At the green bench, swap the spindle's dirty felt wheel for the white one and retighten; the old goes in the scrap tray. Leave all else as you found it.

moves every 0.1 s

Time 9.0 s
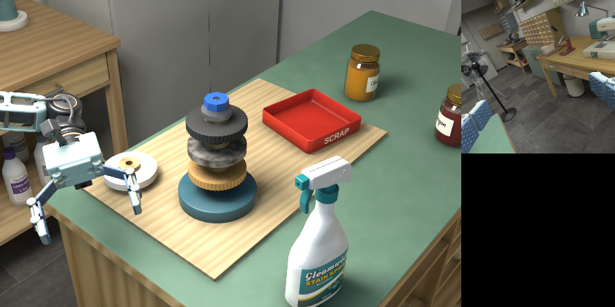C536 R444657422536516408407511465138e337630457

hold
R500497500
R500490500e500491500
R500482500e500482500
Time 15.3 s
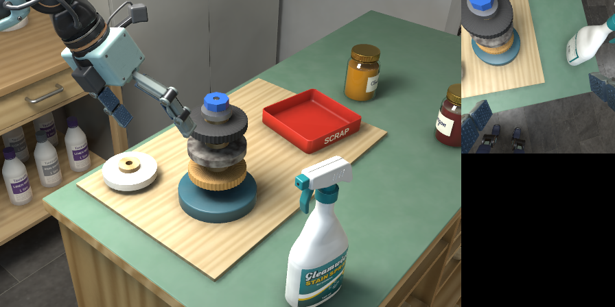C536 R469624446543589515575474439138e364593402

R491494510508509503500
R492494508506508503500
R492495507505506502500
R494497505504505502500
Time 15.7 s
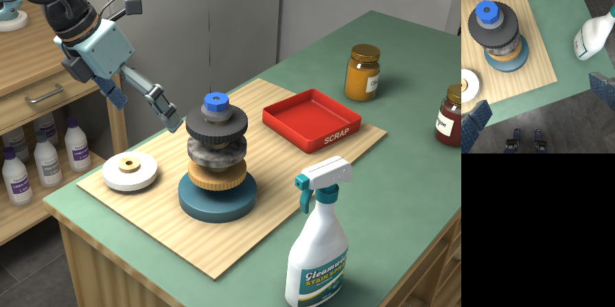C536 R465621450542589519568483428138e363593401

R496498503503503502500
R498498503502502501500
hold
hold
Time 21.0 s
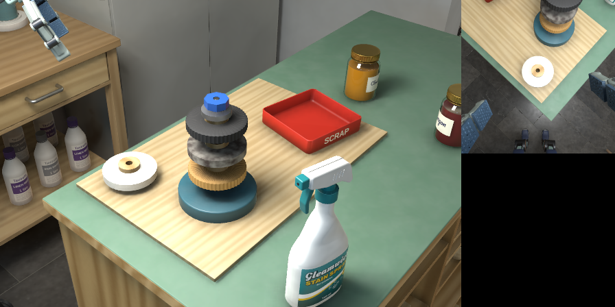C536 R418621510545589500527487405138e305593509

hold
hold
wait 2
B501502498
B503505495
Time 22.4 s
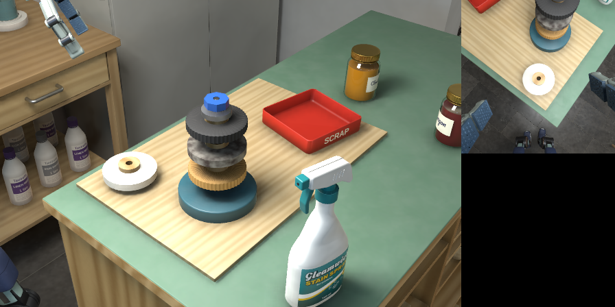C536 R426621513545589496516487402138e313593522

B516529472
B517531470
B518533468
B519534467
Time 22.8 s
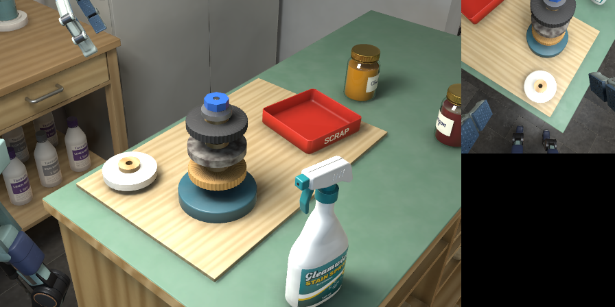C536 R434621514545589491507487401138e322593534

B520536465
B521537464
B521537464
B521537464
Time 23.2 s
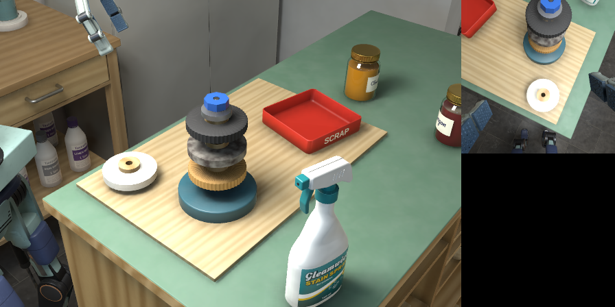C536 R443621515543589486496487401138e334593547

B522538463
B522539462
B521538462
B521537463
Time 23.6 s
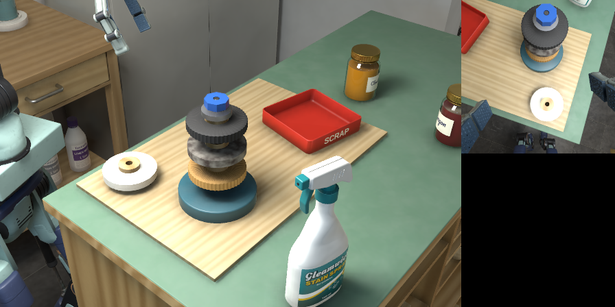C536 R453621515542589481485487402138e348593560

B521537464
B520536466
B519535467
B518533468
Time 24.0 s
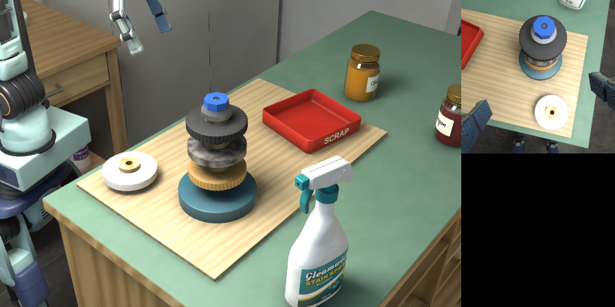C536 R462621515539589477475487404138e362593570

B518532469
B517530471
B516528472
B514525475
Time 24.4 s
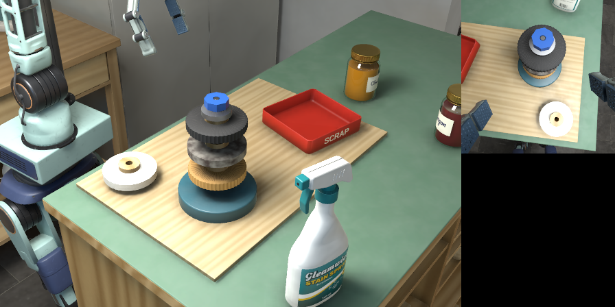C536 R469621513537589474466487407138e375593577

B512523478
B511521480
B510519482
B509515485
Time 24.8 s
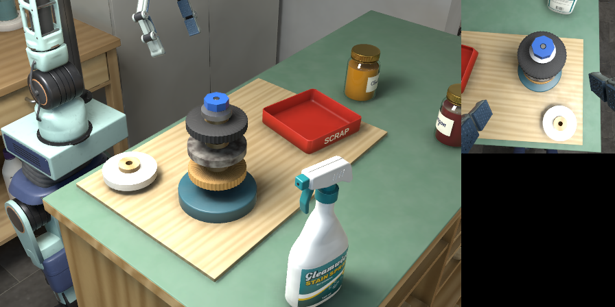C536 R474621512535589472461487409138e384593581

B507512488
B505510490
B503507493
hold
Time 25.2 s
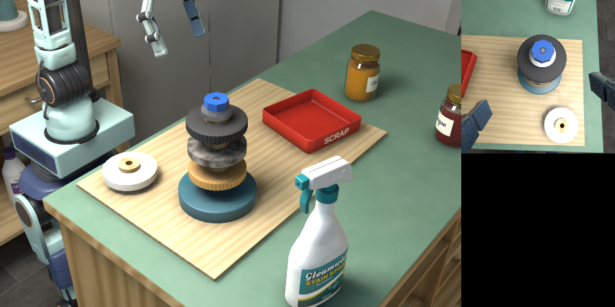C536 R476621511535589471458487410138e389593583

hold
hold
hold
hold
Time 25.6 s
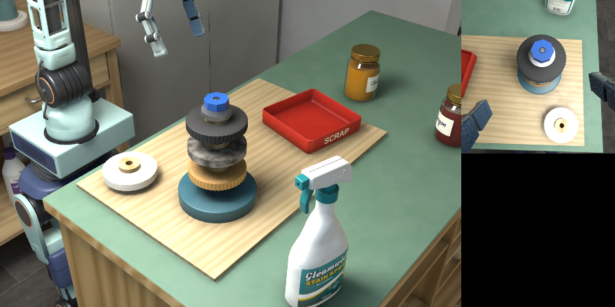C536 R475621511535589471458487410138e389593583

R505502495502501501460
R511504489504501502460
R519508481507502504460
R524510477509503506460
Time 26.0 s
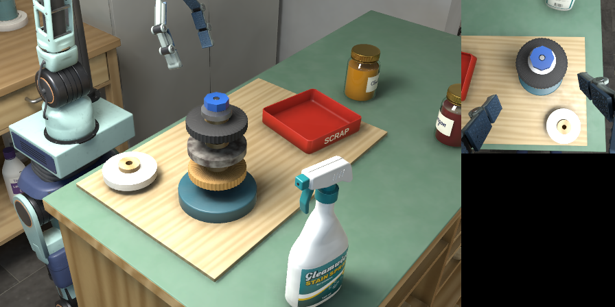C536 R481623505530593477457492410108e397594576

R527511475509503506465
R526511475509503505500
R519508481506503503500
R512506488504502502500
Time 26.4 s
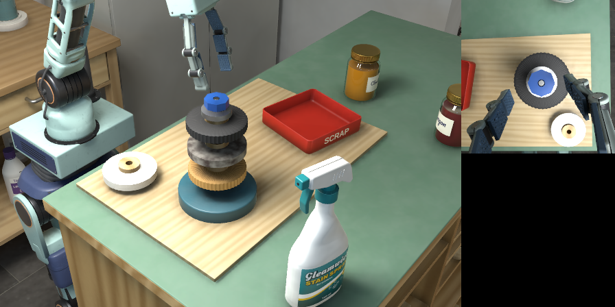C536 R491627496522597487453499412080e417602557

R505502496
R502500498
hold
hold
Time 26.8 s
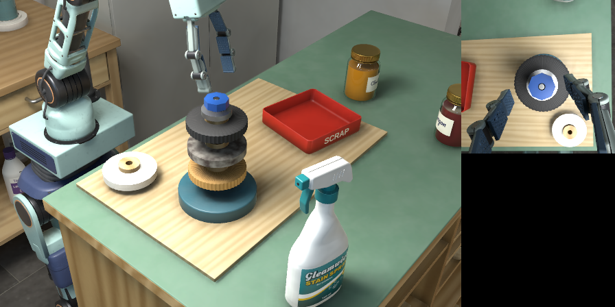C536 R492627495522597488453500412080e420604554

R500503500501501502480
R500507499502502504500
R501513498504502506500
R500516498505503508500
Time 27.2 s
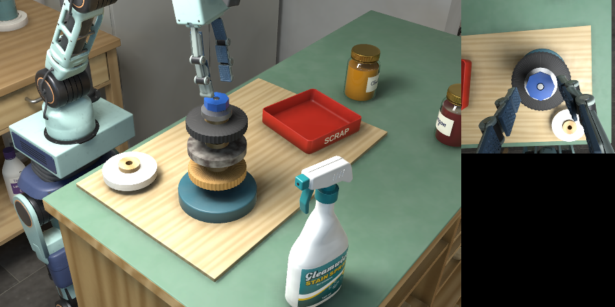C536 R492631494515599492450500413060e424607551

R500518498504503508500
R500518499503502506500
R499515500502501503500
R499512500
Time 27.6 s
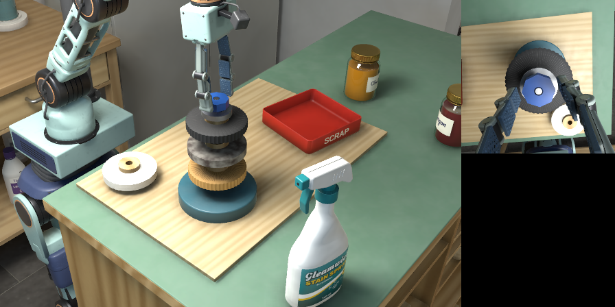C536 R492638494507600495448500415060e429611548

R500507500
hold
hold
R500500500500500500477
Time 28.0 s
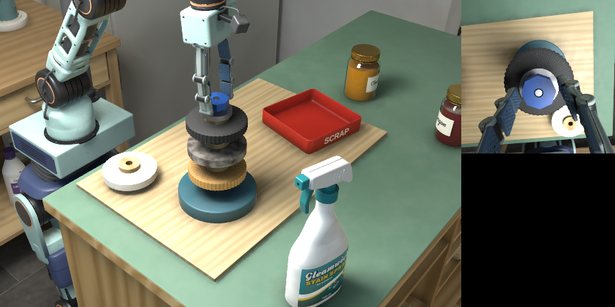C536 R492639494507600495448500415060e428610549

hold
hold
hold
hold
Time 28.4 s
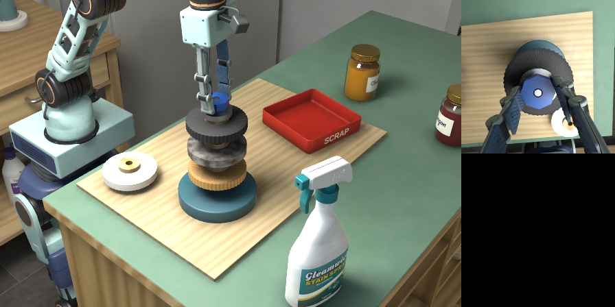C536 R492639494507600495448500415047e428610549

hold
hold
hold
R500502500
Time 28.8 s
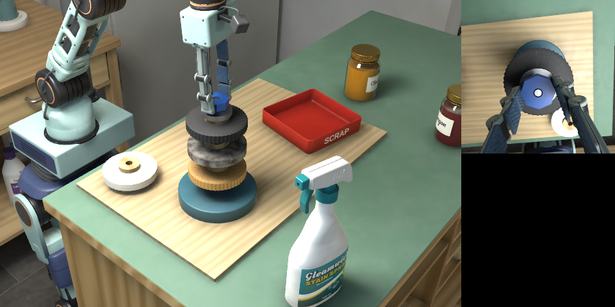C536 R492639494507600495448500415046e428610549

R500504500500499500500
R500504500500497500500
R500505500500493501500
R500505501500487501500
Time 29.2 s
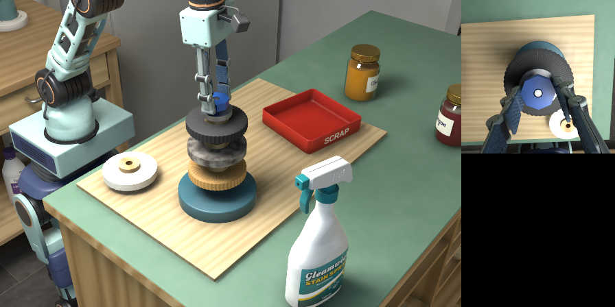C536 R492639494508600495454500411046e427609549

R500504501499481502500
R500504501498472503500
R500504501497462503507
R500504500496454504500
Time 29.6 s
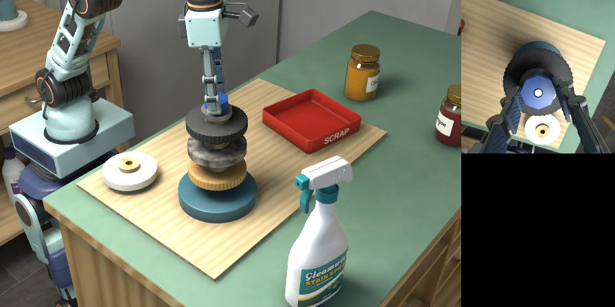C536 R492640494509600496498496400046e426609549

R501503500495448504500
R501502500495446504500
R501501501495446503500
R501500501495446503500
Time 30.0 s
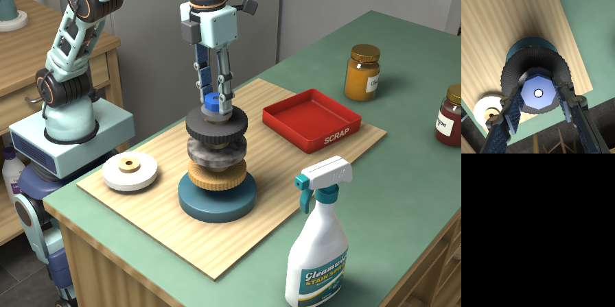C536 R492640494507600496571492430047e426610547

R501499501496446502500
R501499501496447502500
R501498501496446502500
R501498501496446502500
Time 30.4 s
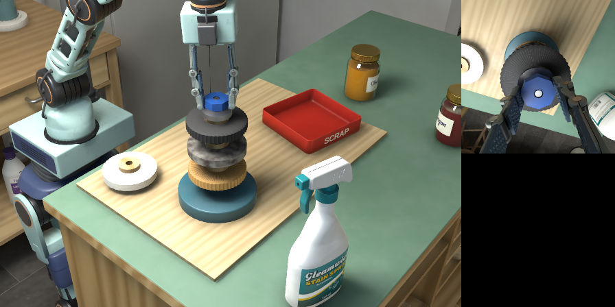C536 R492640494507600496600493504047e426610546

R501498501496447502500
R500498501496447502500
R500499501496447502500e496500494
R500499501496447503500
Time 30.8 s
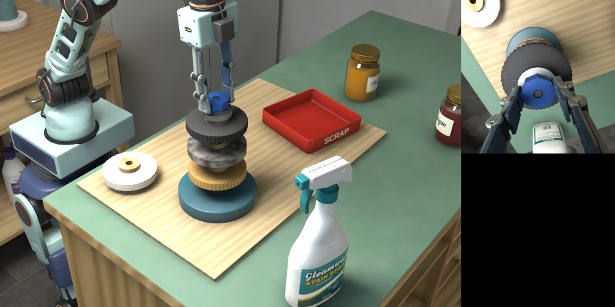C536 R492640494508600496566498575046e424610544

R500499501496447503500
R500498501495447503500
R500498501495446503500
R500498501495447503500
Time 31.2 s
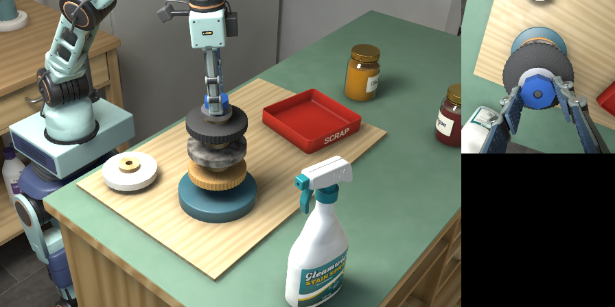C536 R492640494508600497492503600046e424611542

R501498501494447503500
R501498501494447502500
R501498501494447502500
R500498501495447502500
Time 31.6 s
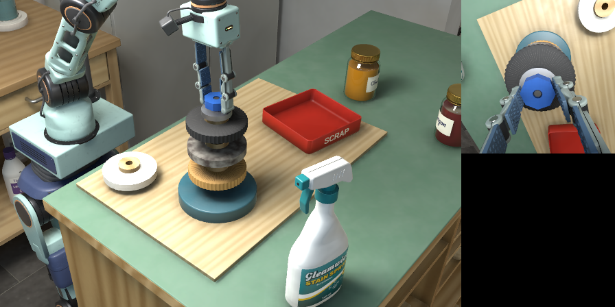C536 R492640494506600496422507563047e424612541

R500498500495448502500
R501498500496447501500
R501498500496447501500
R501498500496446502500e495500495
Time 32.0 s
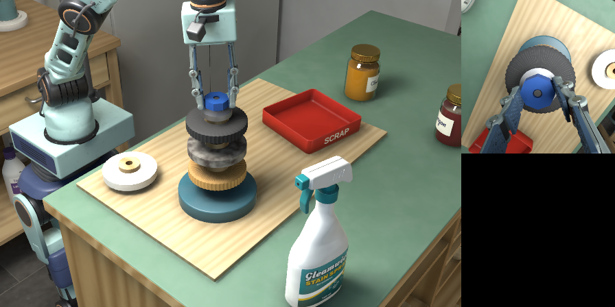C536 R492640494507600496401506487047e423613540

R501498500496447502500
R501498500496446502500
R501499501496451502500
R501499501497469501500
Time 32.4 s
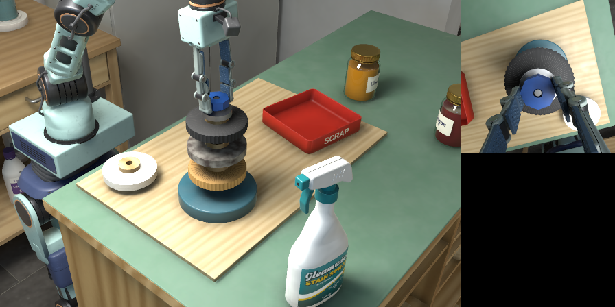C536 R492639494508600496436502423046e421612538

R501499500499489501500
hold
hold
R500500500500500500500
hold
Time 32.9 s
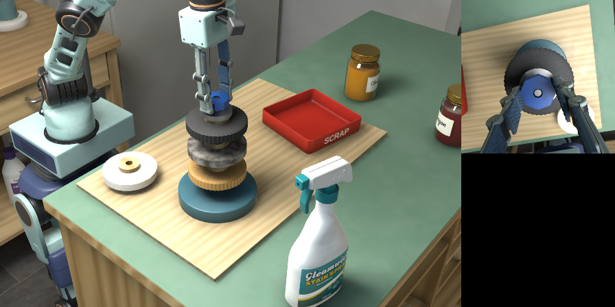C536 R492639494508600497440502420046e422613537

hold
hold
R500500500500500500514
hold
R500499501499501500500
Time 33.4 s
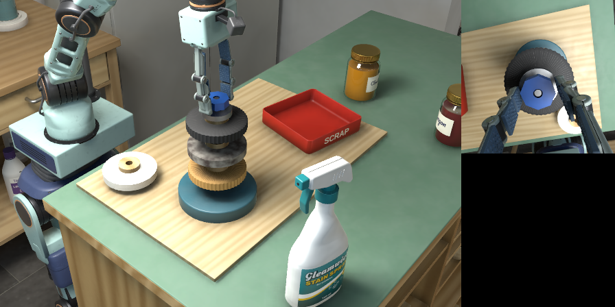C536 R492639494508600496440502420060e422613537

hold
R500499500500502500500
R500500499501519499500
R500501500503540498500
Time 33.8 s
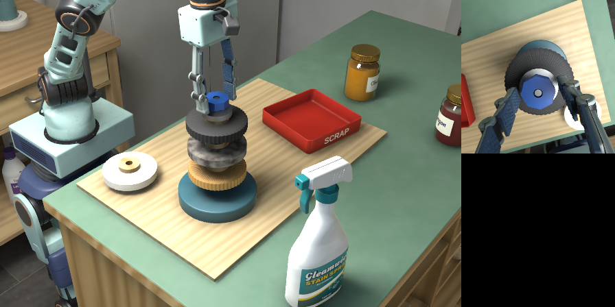C536 R492639494508600495424503435060e421612538

R500500501503551498500
R500499500503553497500
R500500500504553497500
R499500500504553497500
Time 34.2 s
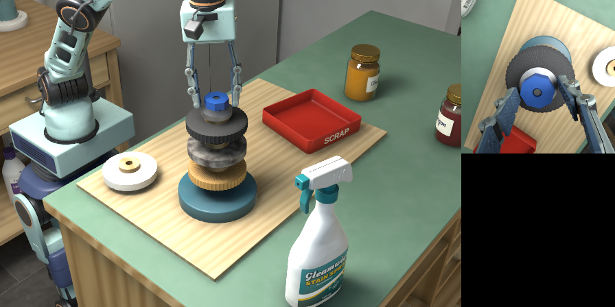C536 R491639494508600496401508511060e422611540

R500500500504553497500
R501500500504553497500
R500500500504554497500
R500500500504554498500
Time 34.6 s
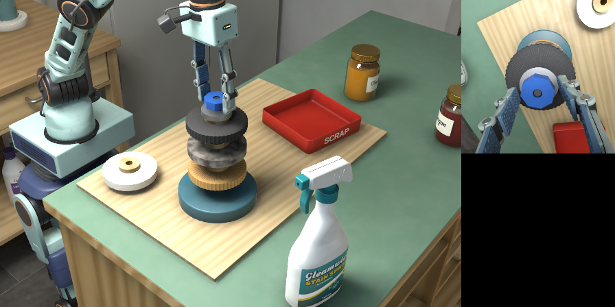C536 R492639494508600496440508580060e423611542

R500499500504553498500
R500500500503553497500
R500500500503554497500
R499500501504553497500
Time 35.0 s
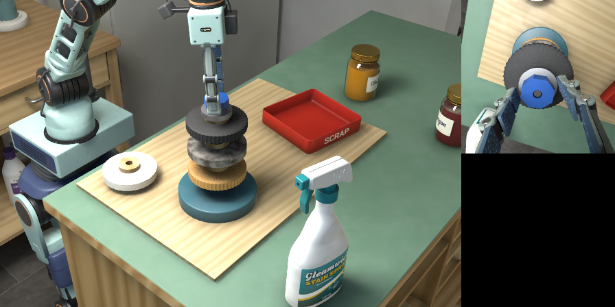C536 R492639494508600495517504598060e424610544

R501500500504554497500
R500500499504554497500
R500500500504555497500e501501500
R500500500504554497500
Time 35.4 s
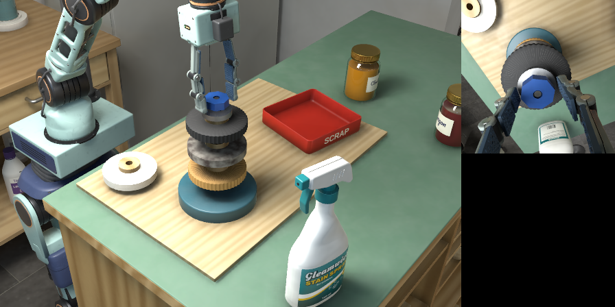C536 R492639494508600495584496554060e424610545

R500500499504553497500
R500500500504554497500
R500500500504553498500
R500500500504553498500
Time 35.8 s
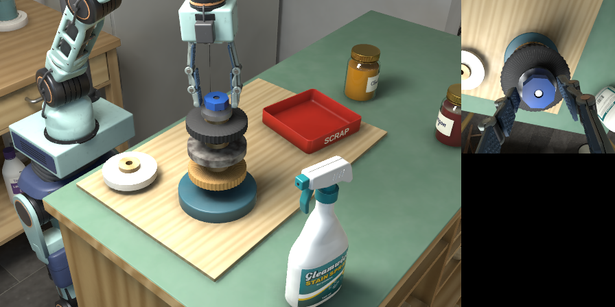C536 R492639494507600496596492475060e426610546

R500500500504554497500
R500499501503553497500
R499499500503553497500
R500501500504554497500
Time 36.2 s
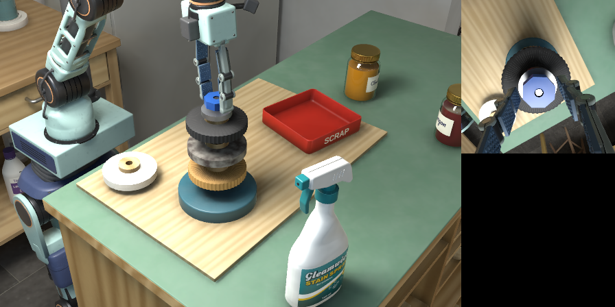C536 R492639494508600495547492412060e427609548

R500501500504553497500
R501500500504554498500
R501500500504554498500
R501501500503551497500
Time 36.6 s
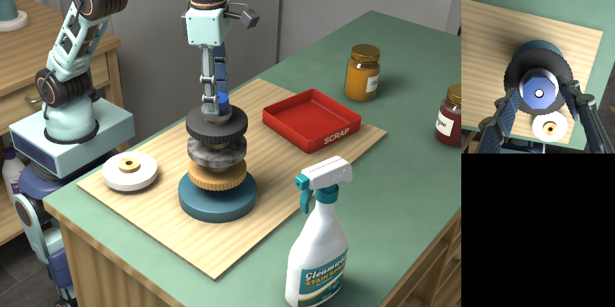C536 R492639494507600496468498405060e428610549

R499499500502535498500
R499499500501514499500
hold
R500500499500500500483
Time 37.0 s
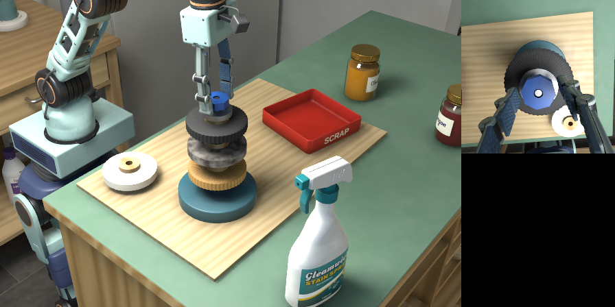C536 R492639494508600495448500415060e428610550

hold
hold
R500501500
R500501500500498500500
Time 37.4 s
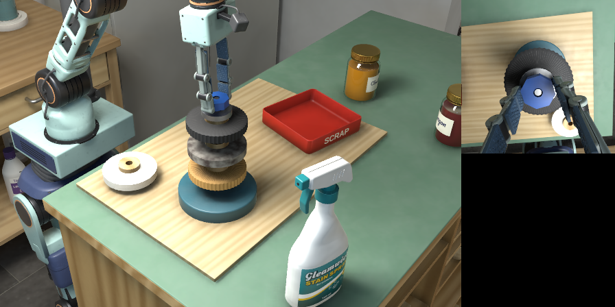C536 R492639494508600495448500414047e428610550

R500500500499481501500
R500500500497460502500
R500500500496450503500
R500500500495447503500
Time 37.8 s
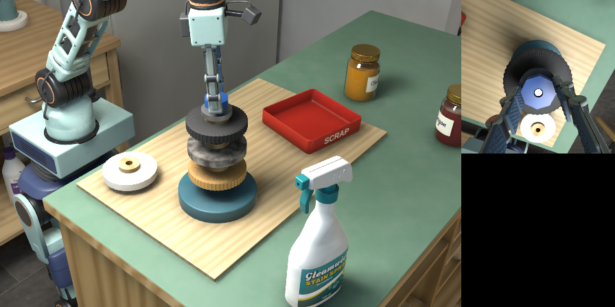C536 R492639494507600496506496400047e428610548

R500499500495446503500
R500499500495447502500e494498497
R500499500495446502500
R500499500495446502500
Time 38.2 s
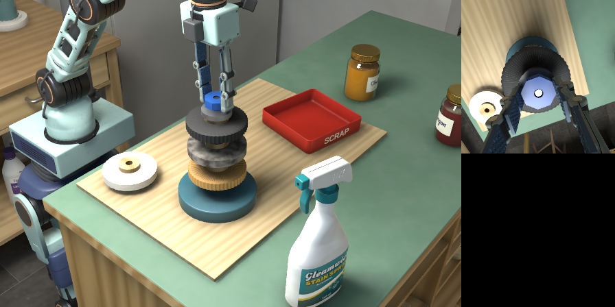C536 R492639494506600496577492437047e427611546

R500499500496446502500
R500499500496446502500
R500499500496447502500
R500499500496446503500
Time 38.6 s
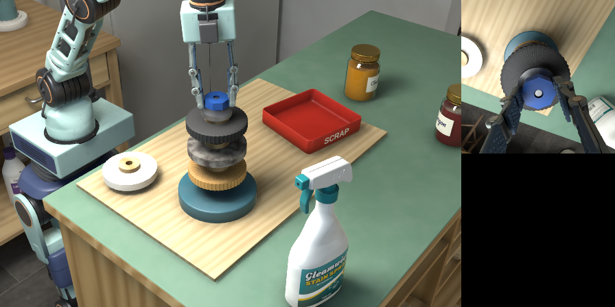C536 R492639494508600495599493514047e425610546

R500499500496445503500
R500499500496447503500
R500498500496446503500
R500498500496446503500
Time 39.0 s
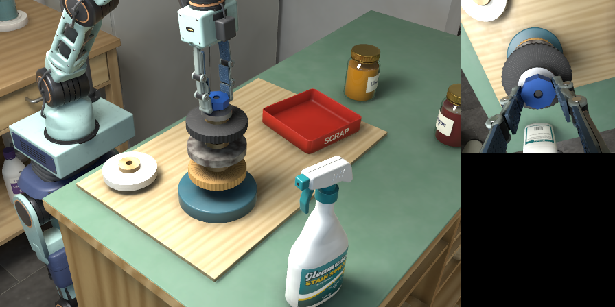C536 R492639494508600497557498582046e425610544

R500498501495446503500
R500498501494447503500
R500498501494445503500
R500497501494446503500
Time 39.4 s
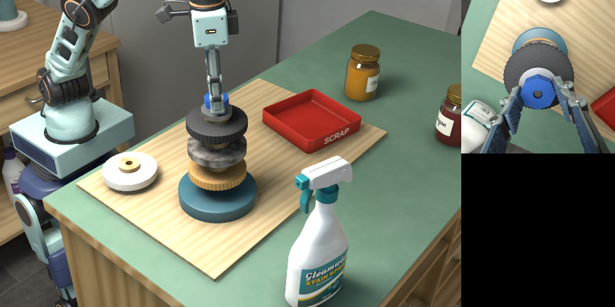C536 R492639494507600497479504598047e424611543

R500497501494446502500
R500497501495447502500e495499496
R500497501495446502500
R500498501495446502500
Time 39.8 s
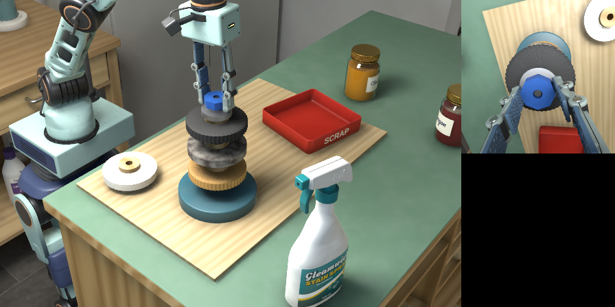C536 R492639494507600496414508551047e423612541

R500498501495446502500
R500498501496446502500
R500498501497446502500
R500498501496446502500
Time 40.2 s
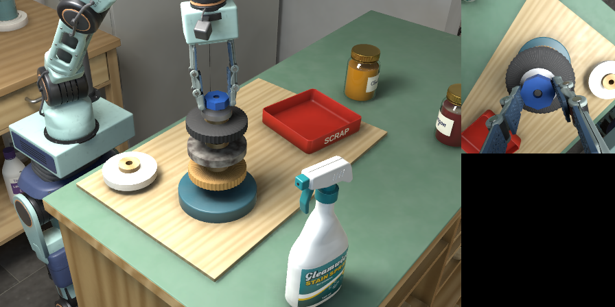C536 R492639494507600496404506471046e423612539

R500498501496446502500
R500498501496448503500
R500498501497465502500
R500498501498487501500
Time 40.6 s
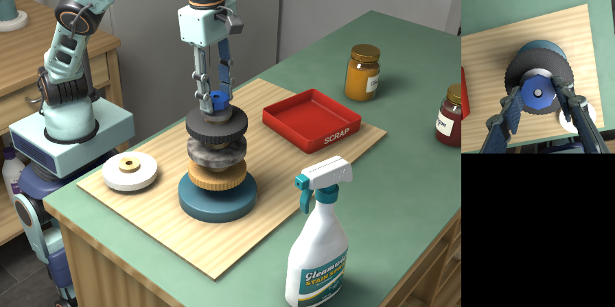C536 R492639494508600496439502421046e421612538

hold
hold
R500500501500500500500
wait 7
R500500501500500500514
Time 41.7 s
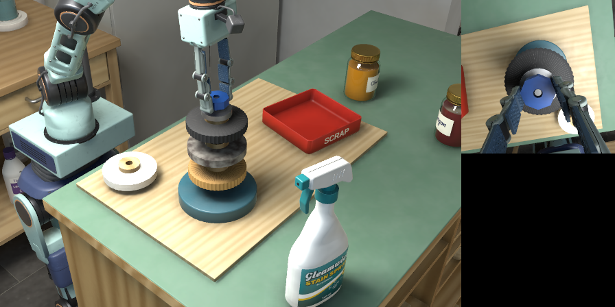C536 R492639494508600496439502421046e421612538

hold
R500499500500500501500
hold
R500501499500503500500
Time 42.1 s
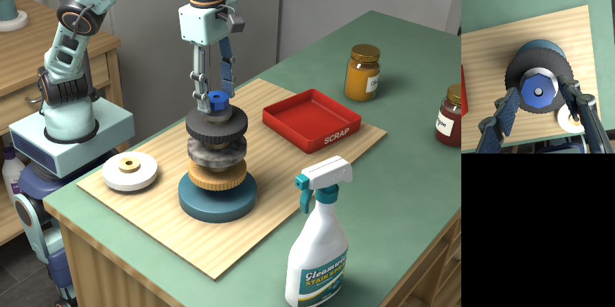C536 R492639494507600496439501421060e422613538

R500500500501521499500
R500499501502541498500
R501500501503551497500
R499500500504554497500
